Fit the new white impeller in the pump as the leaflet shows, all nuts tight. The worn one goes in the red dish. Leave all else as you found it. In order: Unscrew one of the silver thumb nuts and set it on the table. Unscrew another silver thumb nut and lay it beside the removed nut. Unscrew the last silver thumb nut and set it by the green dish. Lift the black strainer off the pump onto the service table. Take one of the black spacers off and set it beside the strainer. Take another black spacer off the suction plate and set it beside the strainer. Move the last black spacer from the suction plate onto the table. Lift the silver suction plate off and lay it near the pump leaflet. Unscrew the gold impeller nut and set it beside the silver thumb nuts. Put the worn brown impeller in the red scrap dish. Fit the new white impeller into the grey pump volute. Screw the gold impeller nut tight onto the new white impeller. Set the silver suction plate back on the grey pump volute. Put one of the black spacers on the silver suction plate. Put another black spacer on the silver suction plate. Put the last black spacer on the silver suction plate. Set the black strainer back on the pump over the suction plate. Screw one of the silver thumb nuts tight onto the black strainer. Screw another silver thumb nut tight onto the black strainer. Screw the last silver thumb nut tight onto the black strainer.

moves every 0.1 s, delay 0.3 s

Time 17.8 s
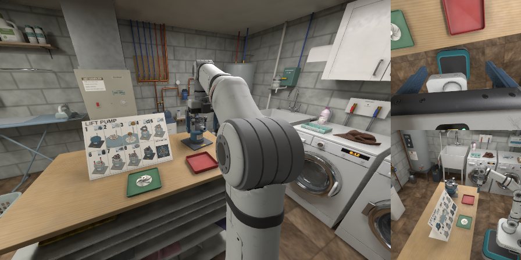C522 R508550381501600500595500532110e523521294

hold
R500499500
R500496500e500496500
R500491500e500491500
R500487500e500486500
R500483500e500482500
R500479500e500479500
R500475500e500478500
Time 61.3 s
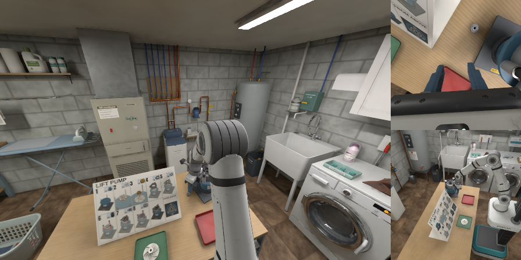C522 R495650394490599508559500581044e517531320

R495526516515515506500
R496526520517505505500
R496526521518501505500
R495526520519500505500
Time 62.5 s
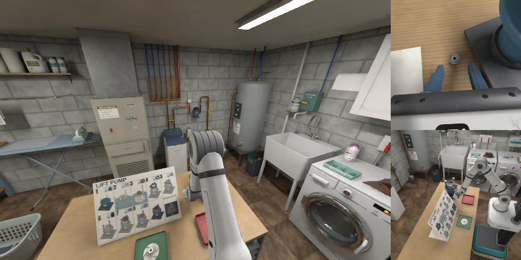C522 R490679411484577562597500525044e509547340

R496514512
R494519516
R494518516
R495515513
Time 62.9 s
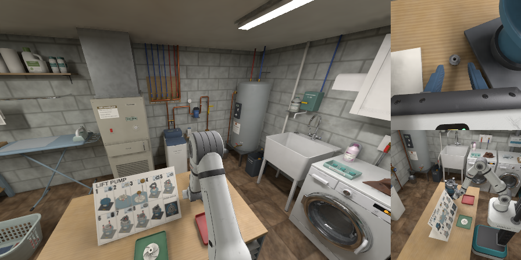C522 R490679412484576563597500525044e509548342

R497511509
R499506504
R500501501
R500500500500500500460
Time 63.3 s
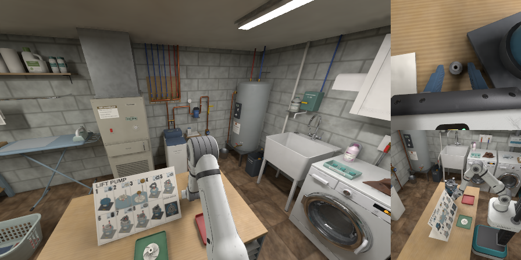C522 R488687418484576562597500525044e507555348

R500500500500500500460
R500500500500500500460
R500499500500500500463
hold
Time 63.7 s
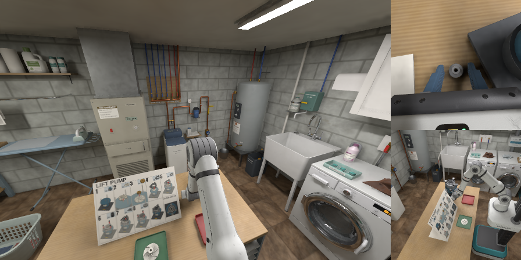C522 R487688419484576562597500525044e507557349

hold
R500500500
hold
hold
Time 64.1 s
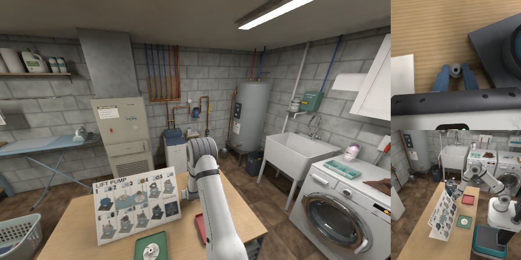C522 R487688419484576562597500525024e507557349

hold
R502489494
R504479487499500499500
R505473480496500499500
R505475476491500498500
R506481476486500497500
R506487476483499496500
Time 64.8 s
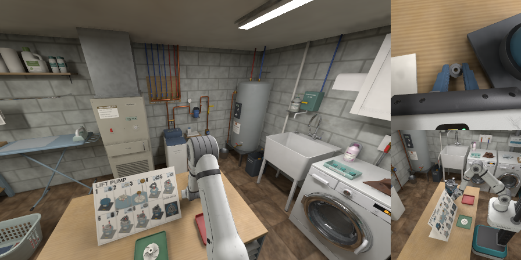C522 R488684417484577562597500525024e508553346

R505492477482499496500
R505493478482500495500
R505494479482500495500
R506494479482501496500
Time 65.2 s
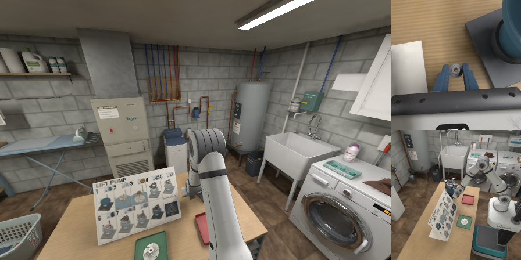C522 R490676407487587548597500526024e510543336

R505495479483502496500
R504496478483504496500
R503498479482509497500
R503500479482515498500
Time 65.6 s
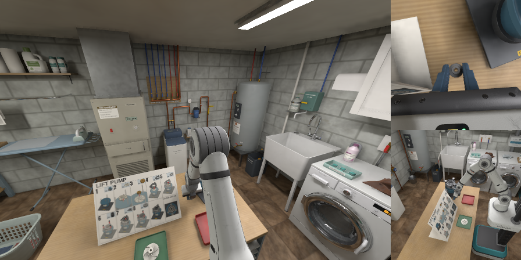C522 R493674398494597524597500525024e511540333

R502502480483519499500
R500504480483521499500
R499505480483522501500
R499504481484523502500
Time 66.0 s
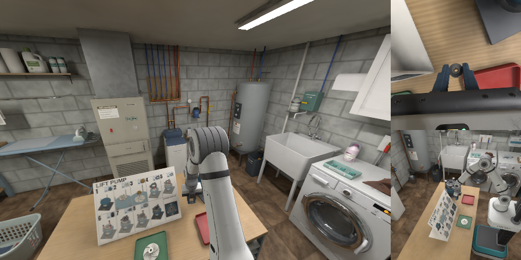C522 R495673389500600500599500513024e511541334

R499504481484523504500
R498503482484523505500
R497504483485522507500
R496503483485522508500
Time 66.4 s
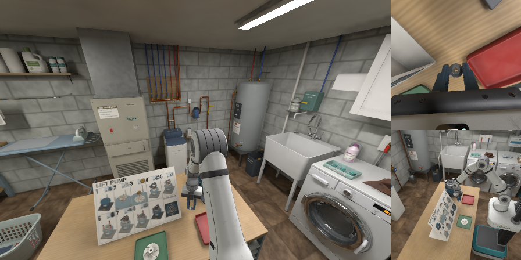C522 R495674381496597477598500481024e512544338

R496503482486523509500
R496502483487523510500
R496502484488523511500
R496503485488522512500
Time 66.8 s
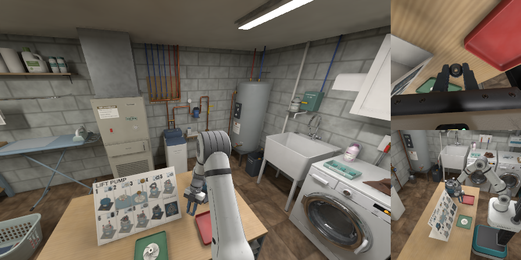C522 R493676374477589460587500450024e516548343

R497507486490522512500
R497512488491520512500
R498520492495514508500
R499526496498506504500
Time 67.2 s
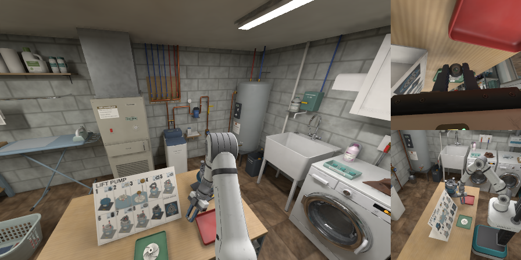C522 R491677367450575457566500425024e524551347

R500523499499502501500
R500516500
R501507500
hold
